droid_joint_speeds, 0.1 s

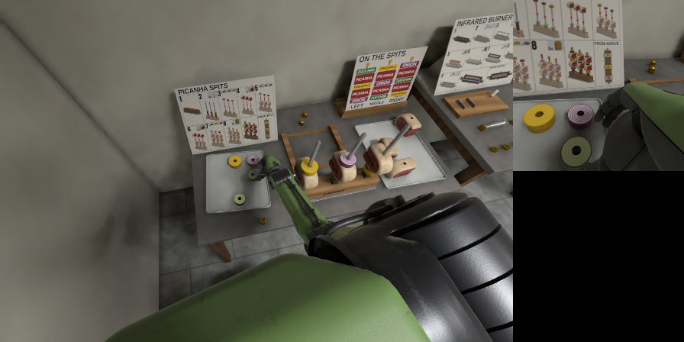R joints 7 8 60 -23 53, 539 -228 68, 31 36 -88, 76 -65 0, 61, tips 15 9 124, 24 85 126, 6 85 125, -10 40 66. Torso joints 876. Base. Camera 111 -27 894, 46 -20 -87, -40 -92 0

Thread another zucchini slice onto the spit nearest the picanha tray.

[0.29, -0.10, -0.59, 0.32, -0.15, 0.36, 0.000, 0.000, 0.000, 0.000, 0.000, 0.000, 0.000, 0.000, 0.000, 0.000, 0.000, 0.000, 0.000, 0.000, 0.000, 0.00]
